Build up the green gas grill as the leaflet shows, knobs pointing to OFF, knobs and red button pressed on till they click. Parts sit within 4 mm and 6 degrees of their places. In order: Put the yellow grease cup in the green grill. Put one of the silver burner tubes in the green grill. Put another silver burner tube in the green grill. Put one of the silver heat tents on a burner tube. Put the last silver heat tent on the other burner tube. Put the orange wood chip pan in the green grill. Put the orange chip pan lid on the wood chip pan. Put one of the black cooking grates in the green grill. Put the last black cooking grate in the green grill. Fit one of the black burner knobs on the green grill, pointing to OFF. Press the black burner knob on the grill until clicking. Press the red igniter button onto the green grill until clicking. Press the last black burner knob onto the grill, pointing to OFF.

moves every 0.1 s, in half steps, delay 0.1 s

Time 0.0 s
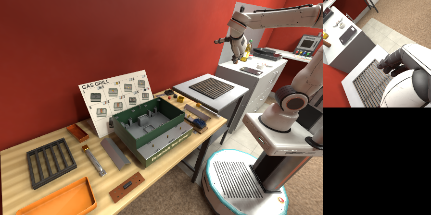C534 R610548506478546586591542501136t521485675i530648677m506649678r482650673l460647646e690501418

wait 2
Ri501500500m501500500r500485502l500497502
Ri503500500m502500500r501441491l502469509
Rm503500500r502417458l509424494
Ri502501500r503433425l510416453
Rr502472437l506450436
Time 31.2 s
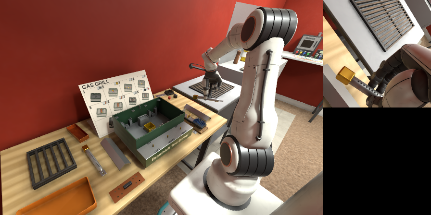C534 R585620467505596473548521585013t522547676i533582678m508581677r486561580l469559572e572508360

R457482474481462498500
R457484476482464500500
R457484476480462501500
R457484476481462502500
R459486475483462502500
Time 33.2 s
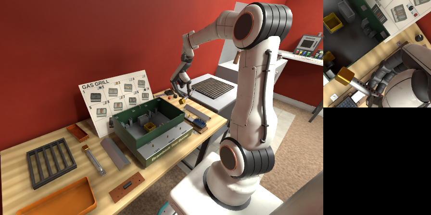C534 R544604441550582473426557536013t522547676i534581678m510581678r485561580l469559572e564506354

R467484474491464513500
R469484473492464515500
R469484473494464514500
R470486474494464514500
R470484474494464516500
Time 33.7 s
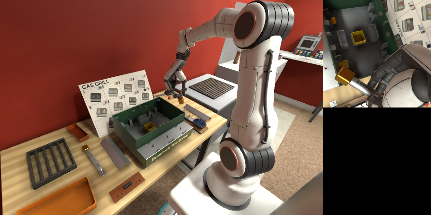C534 R534601434547587485412548503013t522547676i534581678m510581678r485561580l469559572e563506352

R472484474494464516500
R471484472494464516500
R472486474495464518500
R473486475496464520500
R473488475496464520500
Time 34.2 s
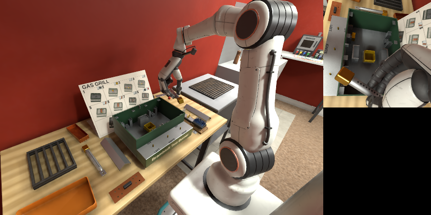C534 R525597428536593498411533469013t522547676i534581678m510581678r485561580l469559572e563505350

R472492474496466520500
R472498474497468521500
R474508475497468521500
R476520478499470521500
R479538484500476518500
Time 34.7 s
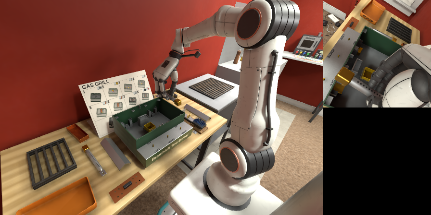C534 R516598422516598505421516440013t522547676i534581678m510581678r485561580l469559572e563505349

R484552485500482513500
R493548490499490507500
R500536496
R502518499
hold
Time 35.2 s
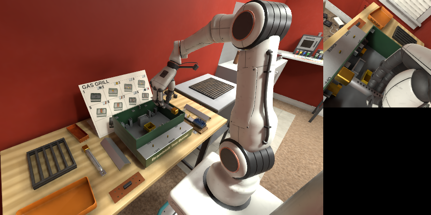C534 R513610420508599506428510431013t522547676i534581678m510581678r485561580l469559572e562506352

hold
R502496499501500502500
hold
R502504499499502503500
R502514499498502505500
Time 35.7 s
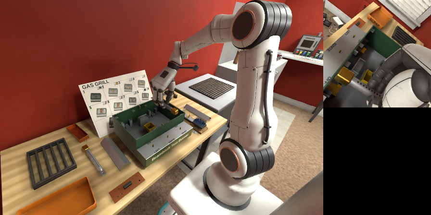C534 R512610420507600507428509432013t522547676i534581678m510581678r485561579l469559572e562506352

R504526500
R504540498
R501550497
R499552498
R500552500
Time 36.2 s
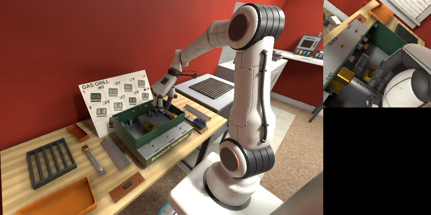C534 R513620420505600506427507432013t522547676i534581678m510581678r485561580l469559572e561507355

R502554499501500502500
R502546499
R501536497
R501522497
R501508497t505533488i496484494m498483492
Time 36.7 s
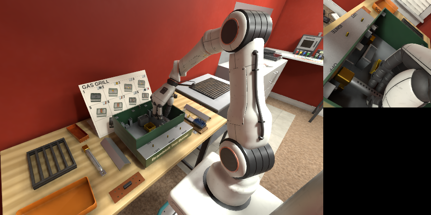C534 R513634420504600505427507432013t522547676i534581678m510581678r485561580l469559572e559510361

hold
hold
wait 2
R502500499500498500500
R502502499497496499500
R500506500497496499500
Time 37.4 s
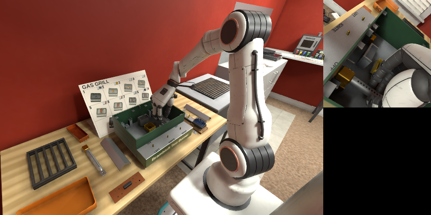C534 R513634420504600506427507431013t523547676i534582678m509581678r485561580l469559572e559510362

R500508500
R501510497
R501510497
R501498497t503533487m499485492
hold
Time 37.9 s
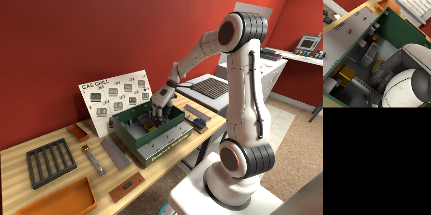C534 R513636420504600505429506430013t523547676i533581678m509580678r485561580l469559572e558512364

hold
R502498499
hold
hold
R501496497
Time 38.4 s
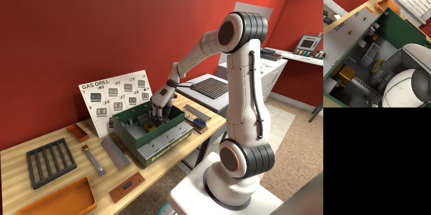C534 R513635420504600505429506430013t523547676i533582678m509580678r485561579l469559572e558512363

R501494497
R501494497504496503500
R503494496504494505500
R503496496502496504500
hold
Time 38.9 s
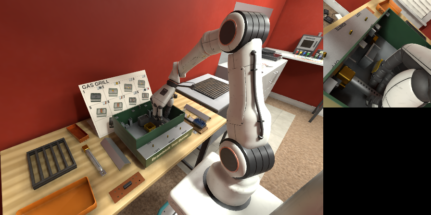C534 R513635420503600507430507429013t523547676i533582678m509580678r485561579l469559572e559511362

hold
Rt502533487m499486493
hold
R500498500499500498500
R500500500
R502504499
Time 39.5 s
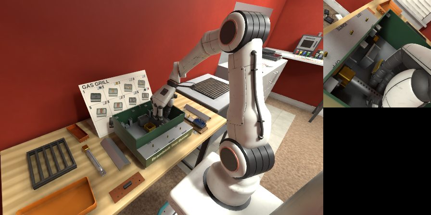C534 R513635420503600506431506428013t523547676i533582678m508580678r485561580l469559572e558511362

R502508499
R501510497
R501510497
R502508499
R502508499
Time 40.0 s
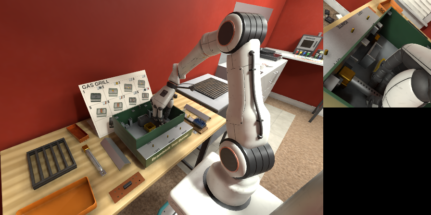C534 R513637420503600506431506428013t523547676i533582678m508580678r485561579l469559572e558512364

R502510499
R502510499
R502508499t501533487
R502498499
hold
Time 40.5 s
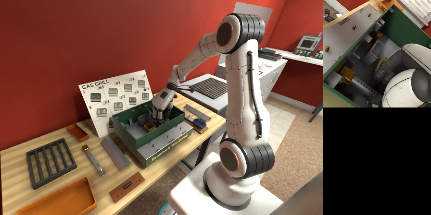C534 R513640420503600506431506428013t522547676i533582678m508580678r485561579l469559572e558512365

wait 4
Rt501531488i497484494m500486493
Rt500515495i499492497m500493497
Rt500499500i500501500m499500500
Rm499501500
Rt500499500i500502500m500502500
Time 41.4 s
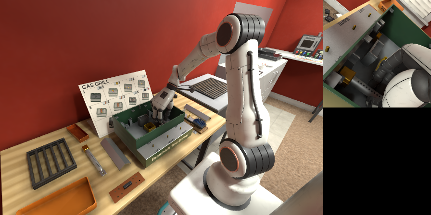C534 R513639420503600506431506428016t522545676i534583678m508581678r485561579l469559572e558512365

Rt500499500i500502500m500502500
R499500498t500498500i500503500m500503500
Rt499494500i500508500m500509500r500500504l500499502
Rt499495500r500499506l501497508
Rt499498500m501505500r501498505l500498505
R502498499t500501500r500497509l500499503
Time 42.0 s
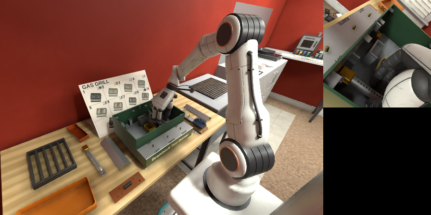C534 R513640420503600506431506428030t522539677i534591678m508591678r485561583l469557576e558512365

Rt500502500l501498504
Rr500498505l502498504
Rr500500502l501499503
Rr500500502l501500502
Rl500501502
hold
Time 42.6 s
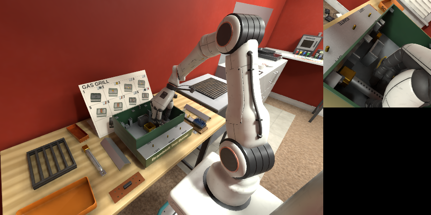C534 R513640420503600506431506428030t522541677i534592678m509592678r486557594l470554583e558512365

Rt500499500m500501500l500501501
R501482497t500498500i500502500m500503500
R501458497
R496430497m500501500
R488408493
R474404479499498498500
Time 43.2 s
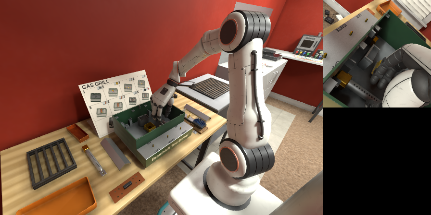C534 R512631420502600506431506428034t521539677i534594678m509594678r486557594l470555584e559510361

R458412463
R443428450499500498500
R433450439
R425470432499500498500
R422482426
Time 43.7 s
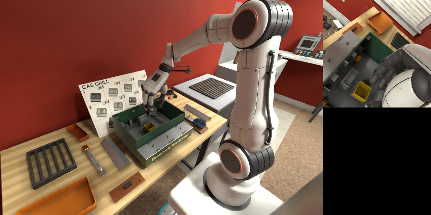C534 R499610409504600507431507428034t521539677i534594678m509594678r486557594l470555584e560505348

R422492424
R424500425498500501500
R422504426
R421506427501500502500
R421506427501500502500
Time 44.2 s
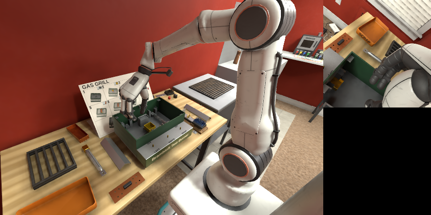C534 R477608389506600507432509428034t521539677i534594678m509594678r486557594l470555584e556504341

R421506427
R420508430499500503500
R421512432500500500500
R421522433
R423532433
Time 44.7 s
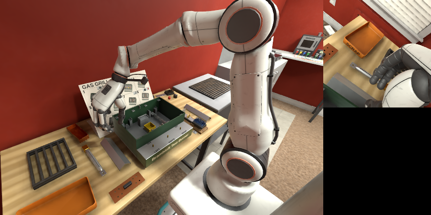C534 R455611370508599508432511428034t521539677i534594678m509594678r486557594l470555584e548505339

R431546435
R441562442
R456574455
R473578471
R488566488
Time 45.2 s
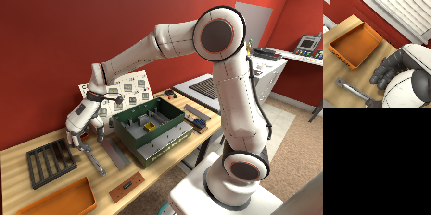C534 R437625354509599508432511427034t521539677i534594678m509594678r486557594l470555584e534511339

R498550496
R504528500
R504512500501500502500
hold
hold
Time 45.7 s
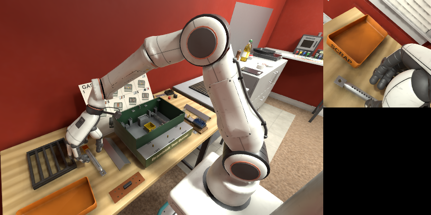C534 R435637352508599507432511428034t521539677i534594678m509594678r486557594l470555584e529514341

hold
hold
R504498503
R504498505
hold
hold
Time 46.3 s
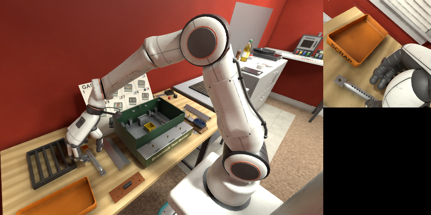C534 R435637353507599508432511428034t521539677i534594678m509594678r486557594l470555584e529514341

R504500498
R502512499
R500528500500502500500
R498532501
R500528500
R501526502
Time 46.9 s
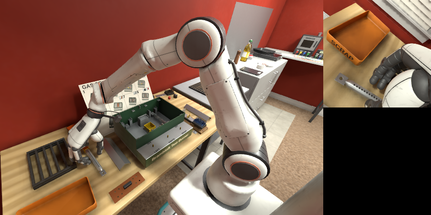C534 R435642352508599507431511428034t521539677i534594678m509594678r486557594l470555584e527515342

R503524501
R502520499
R504518498
R504510500
hold
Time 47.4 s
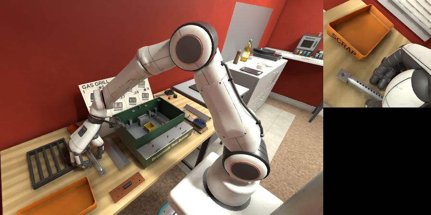C534 R434649352508599507431511428034t521539677i534594678m509594678r486557594l470555584e523518343

hold
Rt500503500i500497500m500497500
Rt500505500i500495500m500495500
Rt500505500i500495500m500495500
Rt500504500i500495500m500495500
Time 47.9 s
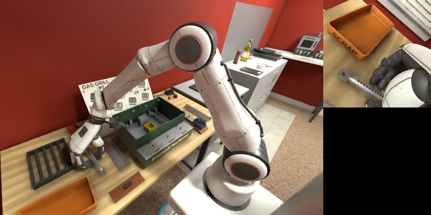C534 R435649353507599507431511428028t522542677i534591678m509591678r486557594l470555584e523518343

R502498499t500504500i500495500m500495500
Rt500504500i500495500m500495500
Rt500504500i500495500m500495500
Rt499500500i500499500m500499500
Rt501513496i499495498m499494497r500500498l501500499
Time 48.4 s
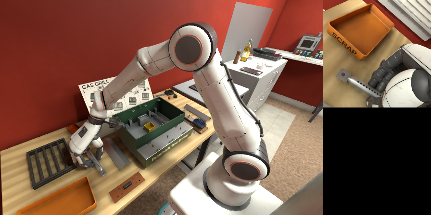C534 R434649352508599508431511428017t522546677i534584678m509584679r486557594l470555584e523518343

Rt502526491i498489496m499489494r500500496l501500496
Rt504535486i497484494m499484492r500500496
Rt503533487r500500496l501501496
Rt503533487i497483493m499484492r500500496l501501496
Rr500500496
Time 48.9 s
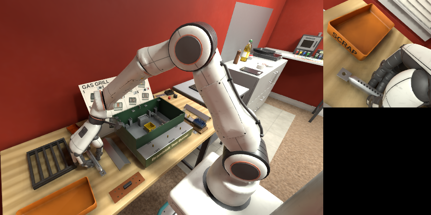C534 R434649353508599507431511428013t522549676i533584678m509584678r486557590l470556580e523518343

Ri497483494r500501496l500501497
Rr500501496l500501497
hold
R503492501r500501496l500501497
R503468501
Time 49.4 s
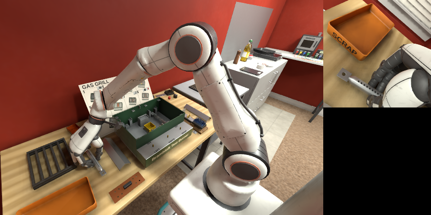C534 R434649353508599507431511428013t521549676i533583678m509583678r486558583l470558575e523518343

R502438499
R502406499r499502499l500501499
R503386501499502498500
R504378505497508495500
R507380510497514490500r500502499
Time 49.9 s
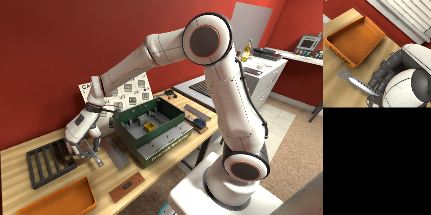C534 R435631353507599507431510429013t521549676i533583678m509583678r486560580l469559572e532512340

R511396514496524482500
R518422518495534476500
R518446524497540475500
R519464526499542474500
R518480524499542474500
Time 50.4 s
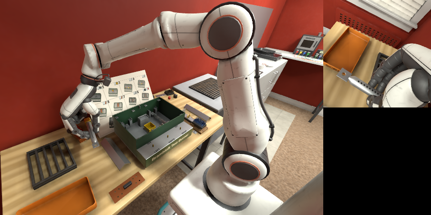C534 R439606356524597499417520448013t521549676i533583678m509583678r486561579l469559572e539508338

R518488524499544476500
R518494524500544478500
R520494524500544478500
R522494523501542479500
R520492524503544479500
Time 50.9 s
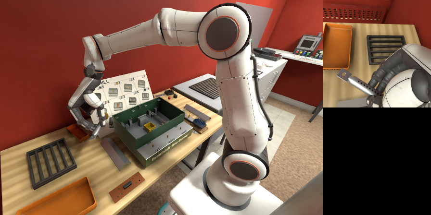C534 R444603362541589483409539485013t521549676i533583678m509583678r486561579l469559572e538509339

R520492524504544480500
R522494523505544482500
R524492522507544481500
R522492523507544481500
R522492523507544483500
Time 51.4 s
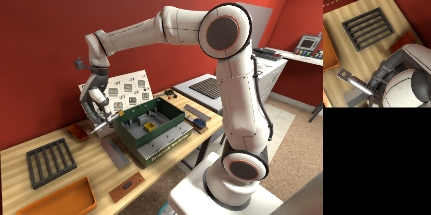C534 R450601368546582466420555524013t521549676i533583678m509584678r486561579l469559572e539509340

R524494522508546485500
R526492521511544486500
R526492521511544486500
R525492519511544486500
R525492519511544486500
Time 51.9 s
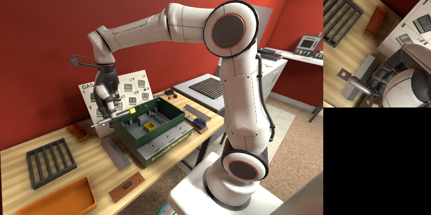C534 R455599373538579452447561558013t521549676i533583678m509584678r486561579l469559572e541507339

R525492519512546488500
R527490520514546489500
R527490518515544490500
R526490517517544490500
R526492517517542490500
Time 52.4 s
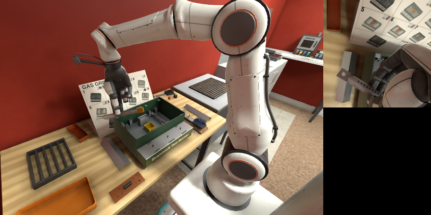C534 R461598378523582447485556581013t521549676i533583678m509584678r486561579l469559572e545506337

R526490517518542491500
R527490516519544493500
R527490514522544494500
R527492514522542496500
R527492514522542496500
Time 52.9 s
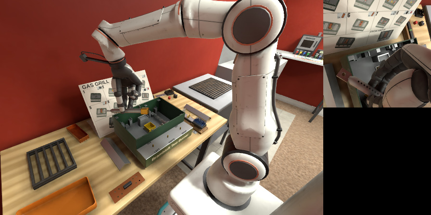C534 R467596384507590456525541588013t521549676i533583678m509583678r486561579l469559572e549504334

R526494512524540495500
R526502512525540497500
R526512512526540499500
R524524513526536499500
R519542511521530499500
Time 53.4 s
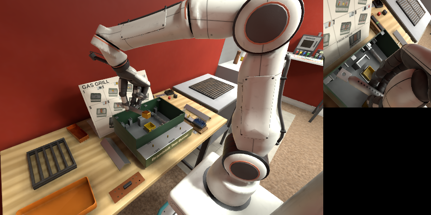C534 R473597389494597478560521578013t521549676i533583678m509583678r486561579l469559572e552503331

R515558508518524500500
R511556504509512500500
R506542499504504500500
R504520500
hold
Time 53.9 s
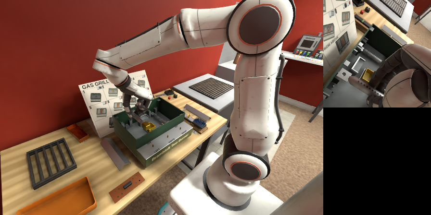C534 R476610391491599493573511568013t521549676i533583678m509583678r486561579l469559572e549504332

R503496501
hold
R500500500
R498512501499498498500
R495528503501498497500
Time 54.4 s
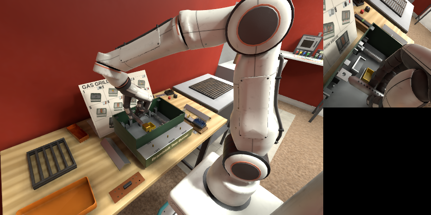C534 R476611391491599494573511568013t521549676i533583678m509583678r486561579l469559572e549504332

R496546502
R500558500
R504564498500500500500
R504560500
R504552500
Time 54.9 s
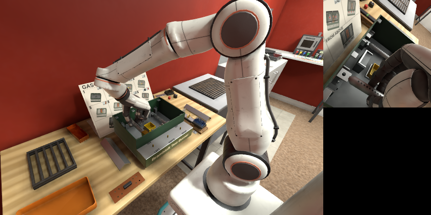C534 R475625392493600494572509568013t521549676i533583678m509583678r486561579l469559572e542506335

R504540500
R502520499
hold
hold
hold
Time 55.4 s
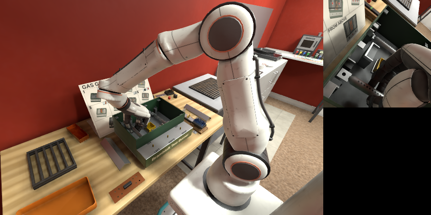C534 R475634392493600494572509568013t521549676i533583678m509583678r486561579l469559572e538508336

hold
R504502500
R504506500502498499500
R503508501
R502508499
R502508499
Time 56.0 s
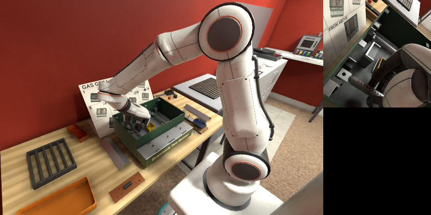C534 R475635392493600495572508569013t521549676i533583678m509583678r486561579l469559572e537509336

R504510498
R503510501
R503508501
R502508499
R502508499
